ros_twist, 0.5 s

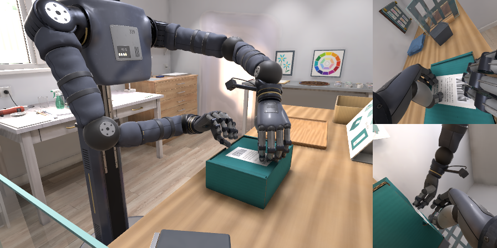R 513 -10 960, 77 -49 -41, 47 -1 88, 15, tips 15 32 124, 21 62 125, 4 61 125, -13 62 121, -27 64 109. L 612 -23 944, 3 0 -100, -39 92 -1, 27, tips 19 -26 123, 21 -67 124, 4 -69 124, -13 -72 122, -28 -74 109. Base. Camera 755 -584 1195, -54 79 -29, 83 56 -2

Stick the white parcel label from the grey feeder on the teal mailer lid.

right_twist: {linear: {x: -0.001, y: -0.062, z: 0.023}, angular: {x: 0.00, y: 0.00, z: 0.00}}
right_gripper: {position: 0.029}
right_thumb: {thumb_x: 0.001, thumb_y: -0.014, thumb_z: 0.000}
right_index: {index_x: 0.000, index_y: 0.015, index_z: 0.000}
right_middle: {middle_x: 0.000, middle_y: 0.014, middle_z: 0.000}
right_ring: {ring_x: 0.000, ring_y: 0.013, ring_z: 0.000}
right_little: {little_x: 0.000, little_y: 0.013, little_z: 0.000}
left_twist: {linear: {x: -0.048, y: 0.000, z: 0.038}, angular: {x: 0.00, y: 0.00, z: 0.00}}
left_gripper: {position: 0.033}
left_thumb: {thumb_x: 0.001, thumb_y: 0.002, thumb_z: 0.000}
left_index: {index_x: 0.000, index_y: 0.000, index_z: 0.000}
left_middle: {middle_x: 0.000, middle_y: 0.000, middle_z: 0.000}
left_ring: {ring_x: 0.000, ring_y: 0.000, ring_z: 0.000}
left_little: {little_x: 0.000, little_y: 0.000, little_z: 0.000}
cmd_vel: {linear: {x: 0.000, y: 0.000}, angular: {z: 0.000}}
